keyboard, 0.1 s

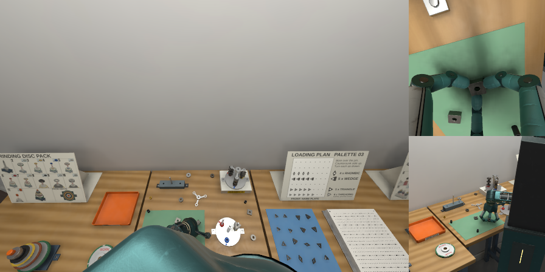R -73 879 164, 0 100 0, -70 0 -72, 26, tips 0 -22 136, 18 10 136, -18 10 136. Base. Head 50 46. Camera 1729, 0 72 69, 100 0 0

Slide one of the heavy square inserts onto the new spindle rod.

> x15
